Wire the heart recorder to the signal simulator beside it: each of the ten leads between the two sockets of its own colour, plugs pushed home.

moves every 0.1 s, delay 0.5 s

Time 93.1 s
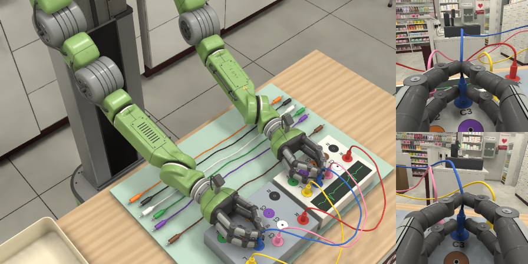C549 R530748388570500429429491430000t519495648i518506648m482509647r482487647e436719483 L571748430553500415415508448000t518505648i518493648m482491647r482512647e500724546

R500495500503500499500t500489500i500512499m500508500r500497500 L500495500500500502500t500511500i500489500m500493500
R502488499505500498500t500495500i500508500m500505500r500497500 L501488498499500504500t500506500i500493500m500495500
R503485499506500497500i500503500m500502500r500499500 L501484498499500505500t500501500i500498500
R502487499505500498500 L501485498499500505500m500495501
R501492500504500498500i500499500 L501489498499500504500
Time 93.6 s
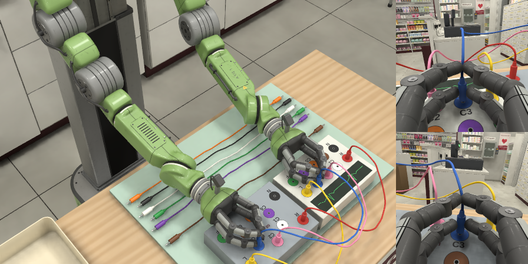C549 R530749388570500429429491430006t519488647i518510646m482512646r482485646e436719484 L571749430553500415415507448006t518512646i518490646m482488646r482514646e500724547

R500496500 Lm500499500
R499500501500500500500 L500499500
hold
R500499501 Lm500500501
R500499501
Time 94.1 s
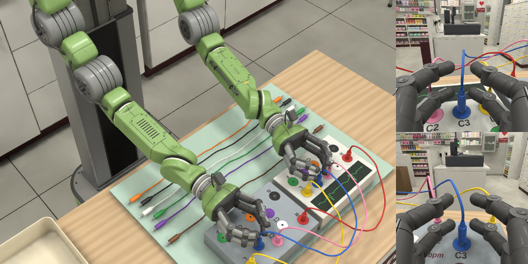C549 R531743387570504429429500430018t519483647i518517646m482517646r482483646e435718484 L572744429552503415415500448017t518517646i518484646m482483646r482516646e500723547

hold
hold
hold
R500500501t500501500m500499500r500501500 Lm500501500r500499500
Rt500505500i500495500m500495500r500505500 L498499499t500496500i500504500m500505500r500495500
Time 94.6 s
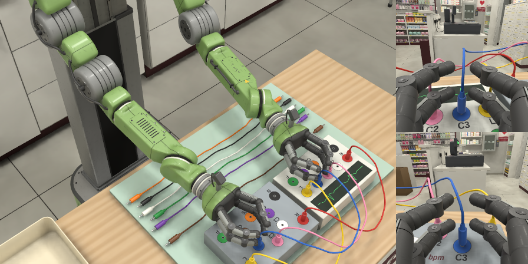C549 R531743387570504429429500430018t519483647i518517646m482517646r482483646e435718484 L572744429553504415415500447017t518517646i518484646m482484647r482516646e500723547

L498499499500501500500
R500499501t500505500m500495500r500505500 Lt500495500i500504500m500505500r500495500
Rt500505500i500495500m500495500r500505500 Lt500495500i500504500m500505500r500495500
Rt500505500i500495500m500495500r500505500 Lt500496500i500504500m500505500r500495500
Rt500505500i500495500m500495500r500505500 Lt500496500i500504500m500501500r500495500
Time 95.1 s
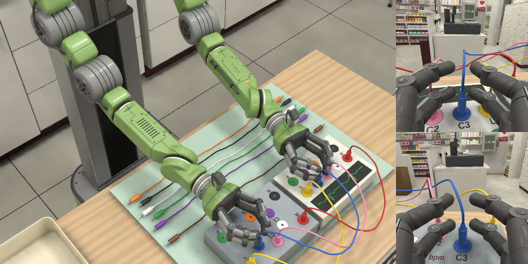C549 R532744387570504429429500430013t519486647i518515646m482515647r482485647e435718484 L572744429552504415415500448014t518515646i518485646m482486647r482514647e500723547

Rt500505500i500495500m500500499r500500499 Lt500496500i500505500r500500499
Rt500501500i500499500m500497499r500503499 L499500501t500496500i500505500r500500499
R500500501t500506497i500491496m500488495r500511495 Lt500497500i500505500m500501499
R499501501t500513492i500480489m500477489r500523489 L499501501t500495497i500508496m500511495r500489496
R499502501t500521487i500469480m500467480r500533480 L499502501t500493496i500510494m500514494r500486495
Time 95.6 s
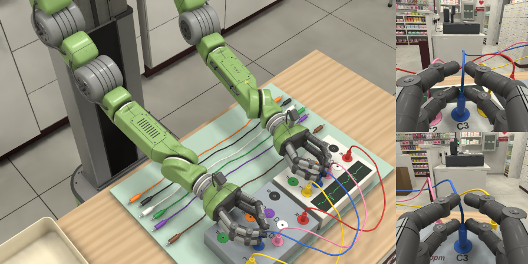C549 R532744387570504429429500430000t519493647i518509647m482511647r482490647e436718484 L572744429552504415415500448002t518509646i518490646m482490648r482510647e500724547

R499506501t500522486i500468478m500465477r500535477 L499505501t500498499i500503498m500507498r500493498
R499510501i500468479m500466478 L499509502t500494497i500509496m500513495r500488495
R498515502501500500500r500534478 L499514502t500485492i500521488m500525487r500475487
R498519502 L499518502501500500500t500477486i500532478m500536477r500465477
R498523502 L499522502r500465477
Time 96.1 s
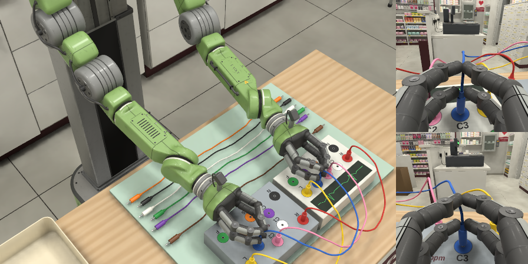C549 R532744387570503429429500430000t519496645i518506646m482508646r482492646e436718484 L572744429552503415414500448000t518506646i518494646m482491647r482509646e500723547

R498527502 L499525502i500531480r500466478
R497527503 L499523502
R497526503
hold
hold
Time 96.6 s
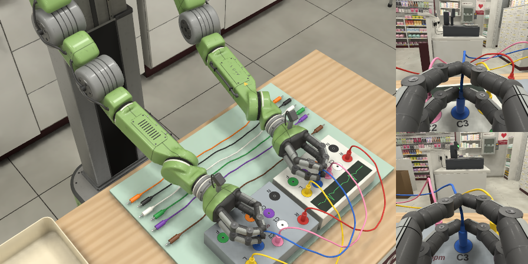C549 R532744387570500429429501430000t519496645i518506645m482507646r482493646e437717482 L571745429552500415415500448000t518504645i518495645m482491647r482507646e501723545

hold
R497526503
R497528503
R497530503
R496530503
R495530505
hold
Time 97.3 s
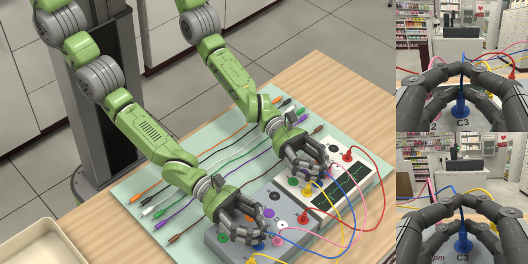C549 R532745387570499429429501430000t519496645i518506645m482507646r482493646e438717481 L571745429552499415415500448000t518504645i518495645m482491647r482507646e501723545

hold
hold
R498515503502500502500t500518489i500472482m500470481r500530481 L499511501502500501500t500482489i500527483m500532481r500469481
R499503501501500500500t500507495i500486492m500484491r500515491 L499502500500500500500t500493495i500513492m500517490r500484491
R500500501500500500500t500493500i500504499m500502499r500497499 L499500500t500507500i500496500m500499498r500502499
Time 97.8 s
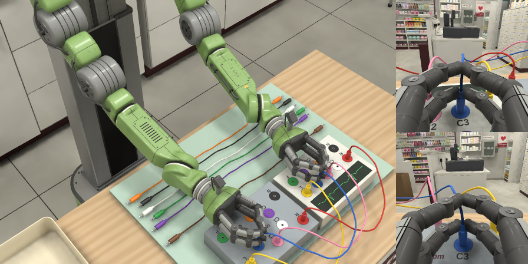C549 R532746387570498429429501430000t519496645i518506645m482507646r482493646e439717481 L572745429552499415415500448000t518504645i518495645m482491647r482507646e502723545

Rt500488501i500511501m500509501r500490501 Lt500512501i500489501m500492500r500509500
Rm500511502r500489502 Li500489502m500492501r500511501
R497499504m500510502r500489502 L497499503m500492501r500510501
R493494507502500502500m500505501r500496501 L495495509502500501500m500493501r500504501
R489490512504499505500m500501500 L492491514505500503500
R485483515508500509500m500499499r500502499 L489483518509500506500m500499500r500499500
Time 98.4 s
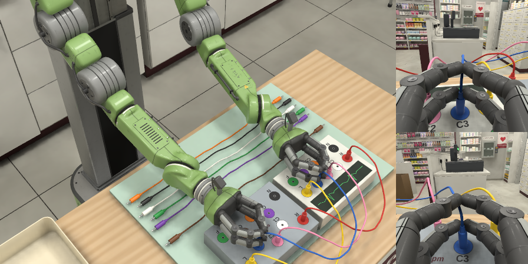C549 R533745386570498429429501430002t519490645i518508645m482510645r482491645e438718482 L572745429552499415415500448002t518510645i518492645m482489646r482510645e501724546

R484476516513500513500 L488476520514500509500m500502500
R482470515517500516500m500499500 L490470521520499512500r500499500
R481469513520500519500 L494469522524499514500
R478472508521502521500 L500471524526498515500
R475475504522502522500 L506475527526497516500
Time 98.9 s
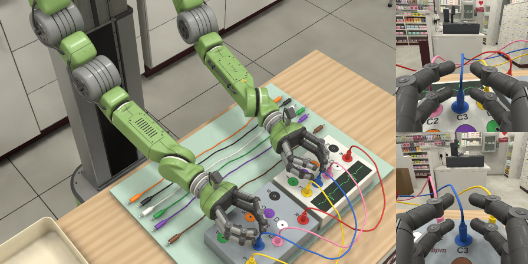C549 R528742391570511429429500430017t519484646i518516646m482517647r482483647e431719488 L568741434551511415414500448017t518517646i518484647m482481647r482518647e497725552

R471482502521499521500 L510481531525500516500
R469487503520493521500 L510488533524505515500
R469496506517486519500 L508496534523512512500
R470502508514480517500 L505503533520518510500
R472508509511476516500 L502508531518522508500
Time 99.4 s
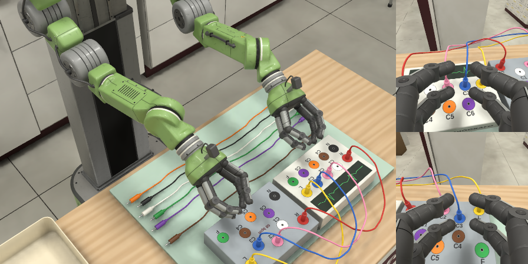C549 R518730396559551438428500431017t519484646i518516646m482517647r482484646e428708490 L567729445547551428416500446017t518517646i518484647m482483647r482517647e497717553

R474510510509474515500 L500510529516524506500
R476513511507474514500e502491480 L499513528515525504500
R476515511506473513500 L498514527514525502500
R477516512504472513500 L497515526514526501500
R477516513503472513500 L496515526513526500500
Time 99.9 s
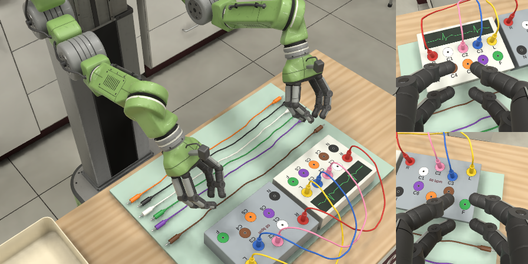C549 R501729400548583473452499412017t519484646i518516646m482517647r482484646e429696481 L569729464517583447405501470017t518517646i518484647m482483647r482517647e508706549

R478516515501473513500 L495515526513525499500
R477516515500473512500 L495516527512525498500
R477516516498473512500 L494517527512525497500
R476517516497473512500 L493518528512525496500
R476519517496473512500 L492519528511526494500
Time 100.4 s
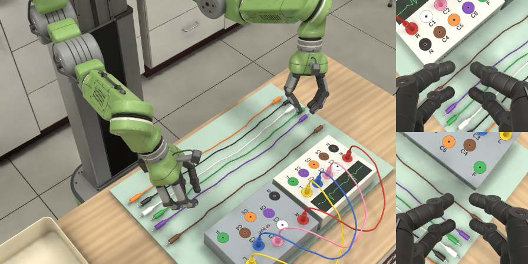C549 R489737407534594499498500400017t519484646i518516646m482517647r482484646e429692474 L567737477496594466401501515017t518517646i518484647m482483647r482517647e514701548

R476521516496473511500 L493520528510525493500e489506506
R476526516495474510500 L493526527509523493500e487509508
R479529514495478508500e497513509 L494529524508520494500e487516509
R487529510497487505500 L496529516505513496500
R495522504498495502500 L499522506
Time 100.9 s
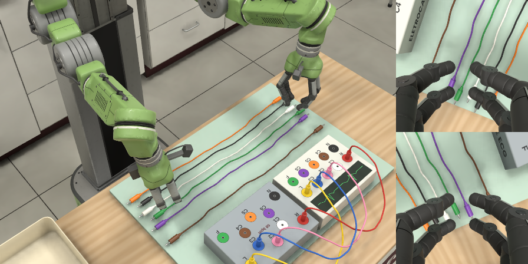C549 R478745414514599506540499408017t519484646i518516646m482517647r482484646e429695476 L564745490492599486415501553017t518517646i518484647m482483647r482517647e513702549

R499515501499499501500 L500514501
L500505500
L499500500
hold
hold
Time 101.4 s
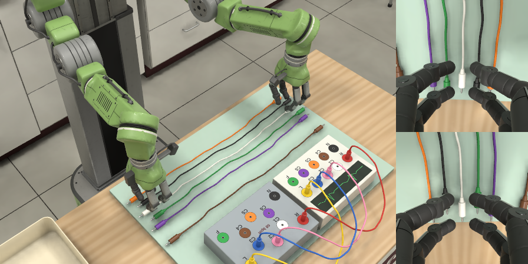C549 R469759420502600502566500425017t519484646i518516646m482517647r482484646e426701483 L562759500499600499434500575017t518517646i518484647m482483647r482517647e508708553

hold
R499504501 L499504501500501500500
R499510501500501500500 L499509501
R499512501 L499511501500501500500
R499511501 L499511502
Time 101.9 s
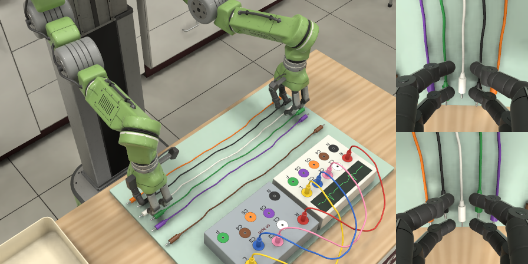C549 R470760419501600501566500425017t519484646i518516646m482517647r482484646e426702483 L562760500499600499433500575017t518517646i518484647m482483647r482517647e507709553

R498510501 L499510501
R499509501 L499510502
hold
R499503501 L499503501
hold
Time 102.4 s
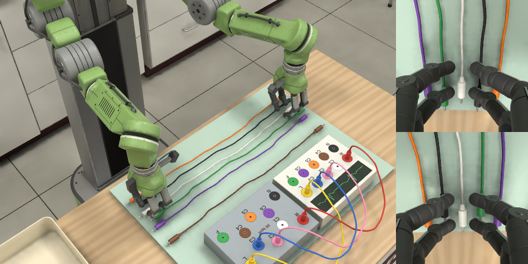C549 R469765419501600502566500424017t519484646i518516646m482517647r482484646e426704483 L562764500499600499434500575017t518517646i518484647m482483647r482517647e507711554

Rr500500501
Rt499500501
Re499512500
hold
Rr500499501
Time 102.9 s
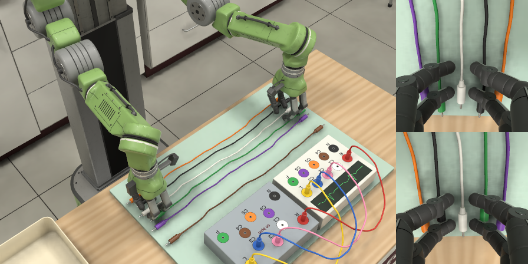C549 R469766419501600501566500425016t519484646i518516646m482516646r482484646e426705483 L562766500499600499434501575017t518517646i518484647m482483647r482517646e507711554

Rt500499500
hold
Rt500502499m500499500r500500501 Li500501500m500501500r500499500
Rt500506499i500496500m500495500r500505500 Lt500496500i500505500m500505500r500495500
Rt500506500
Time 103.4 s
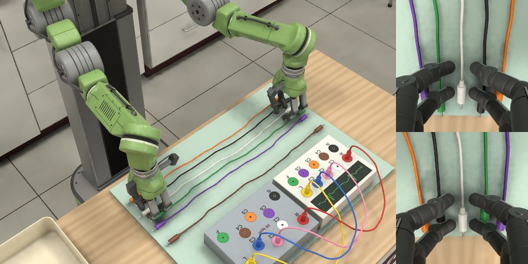C549 R469766419501600501566500424016t518484647i518516646m482517646r482484646e426706483 L562766500499600499434501575017t518517646i518484647m482483646r482517646e507711554

Ri500496500m500495500r500505500 Lt500496500i500505500
Rt500504500i500496500m500494500r500506500 Lt500496500i500505500m500505500r500494500
Rt500505500i500496500m500499500r500506500 Lt500496500i500505500m500505500
Rt500505500i500496501 Lt500496501i500505500m500500499r500494500
Rt500505500i500496500r500507499 Lt500496501i500505500m500499500r500494500
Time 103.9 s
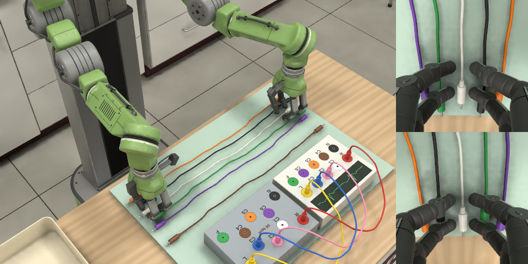C549 R469766419501600501566500424010t518488646i518514646m482515647r482485647e426706483 L562766500499600499434501575011t518514646i518487647m482485647r482516647e507711554

Rt500505500i500495500r500507499 Lt500495500i500505500r500496499
Rt500506499i500494499r500507499 Lt500494499i500506499r500498499
Ri500493499r500507499 Lt500493499i500507499
Rt500503499i500492499r500508499 Lt500495499i500504499
Ri500497499 Lt500494498i500508497m500506498r500493498
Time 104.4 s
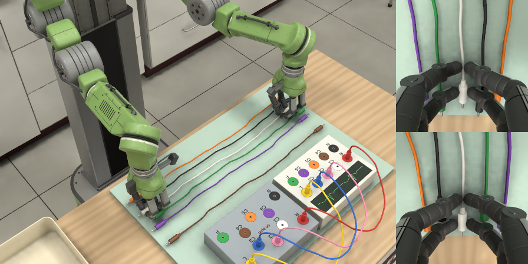C549 R469766420501600501565500424000t518494647i518509647m482513647r482487647e426706483 L562766501499600499434500575000t518508647i518493647m482488646r482515647e507711553

Rr500509498 Lt500490495i500513494m500512496r500488496
Rt500506497i500492496m500495498r500506497
Rt500510496i500487494m500489496r500511495
Rt500510496i500485494m500488496r500512495 L500503500501500500500
Rm500489496
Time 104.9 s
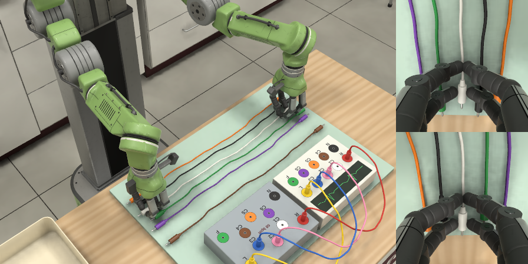C549 R469766420501600501565500424000t518494648i518508648m482514647r482489648e426706483 L562766500499600498434500575000t518507648i518495648m482488647r482513647e507711554

hold
hold
hold
hold
hold
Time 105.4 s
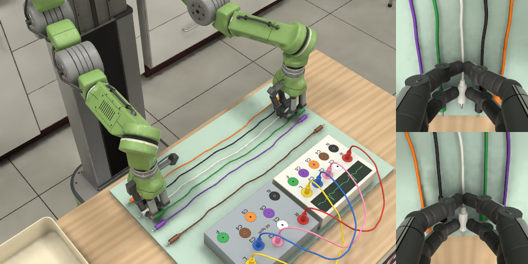C549 R469766419501600501565500424000t518496648i518507648m482512647r482490647e426706483 L562766500499600499434500576000t518507648i518495648m482489647r482512646e507711553

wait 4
R501499501 L499498500
R501492502 L498492500
R502485502e500499501 L498485499
R501481502 L497482499
R500487503 L497486501
R499493503
hold
L500500500
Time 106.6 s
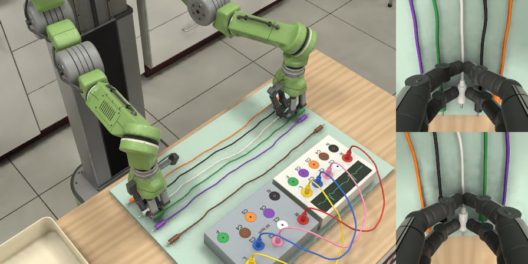C549 R470764419501600501565500424000t518496648i518507648m482512647r482490647e426705483 L562764500499600499434500575000t518507648i518495648m482489647r482511646e507710553

hold
hold
hold
hold
hold
